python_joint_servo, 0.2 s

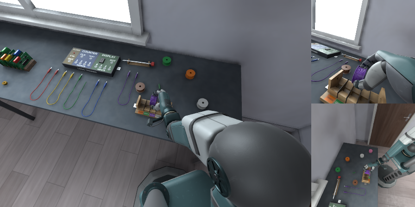R joints -87 31 132 -49 33, 59 553 113, -30 54 -79, 48 80 36, 40, tips 15 17 124, 21 72 126, 5 73 126. Torso joints 604. Base. Head 72 63. Camera -40 233 735, 14 43 -89, 95 -32 0
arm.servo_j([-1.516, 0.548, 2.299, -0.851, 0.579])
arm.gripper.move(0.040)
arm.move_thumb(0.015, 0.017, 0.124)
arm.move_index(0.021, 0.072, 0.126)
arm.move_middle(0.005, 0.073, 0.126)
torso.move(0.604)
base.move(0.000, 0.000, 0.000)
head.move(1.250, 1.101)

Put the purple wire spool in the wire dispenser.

arm.servo_j([-1.515, 0.556, 2.297, -0.852, 0.585])
arm.gripper.move(0.025)
arm.move_thumb(0.016, 0.029, 0.122)
arm.move_index(0.021, 0.065, 0.124)
arm.move_middle(0.004, 0.068, 0.124)
head.move(1.249, 1.101)
